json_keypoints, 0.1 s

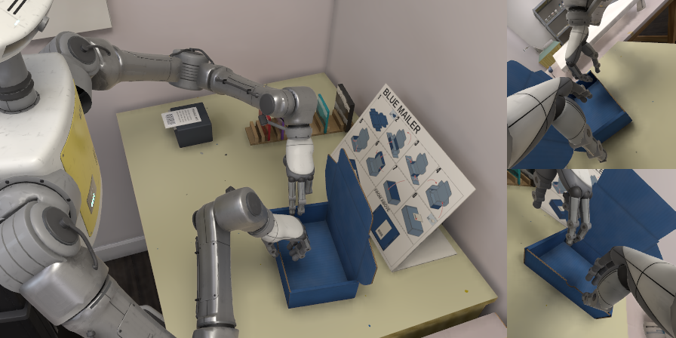R 516 -39 109, 0 0 -100, 99 12 0, 24, tips 15 31 134, 25 70 135, 6 70 135, -11 71 131. L 571 117 133, 0 0 -100, 7 100 0, 104, tips 9 9 133, 26 -112 135, 7 -112 135, -11 -44 75. Base. Camera 328 -710 1074, 12 70 -71, 99 -16 1
{"right": {"points": [515.3, -38.9, 229.3, 494.2, -41.4, 109.2, 537.4, -36.2, 109.4], "thumb": [15.3, 30.6, 133.7], "index": [24.8, 70.4, 135.0], "middle": [6.2, 70.3, 135.3], "ring": [-10.9, 70.9, 131.3]}, "left": {"points": [571.4, 117.4, 252.5, 575.6, 179.0, 132.5, 567.1, 55.6, 132.6], "thumb": [8.9, 9.3, 133.1], "index": [25.7, -111.9, 134.7], "middle": [6.5, -112.2, 135.4], "ring": [-10.8, -43.6, 75.2]}, "base": [0.0, 0.0, 0.000]}

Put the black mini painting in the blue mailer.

{"right": {"points": [516.3, -39.4, 229.4, 495.0, -42.2, 109.4, 538.3, -36.6, 109.5], "thumb": [15.7, 30.7, 133.7], "index": [24.8, 70.2, 135.1], "middle": [6.2, 70.1, 135.2], "ring": [-10.9, 71.0, 131.3]}, "left": {"points": [571.6, 118.1, 253.6, 575.1, 178.6, 133.5, 567.8, 57.2, 133.6], "thumb": [9.9, 5.3, 134.1], "index": [25.7, -106.9, 135.7], "middle": [6.5, -110.2, 135.4], "ring": [-10.8, -43.2, 71.2]}, "base": [-0.1, 0.0, 0.000]}
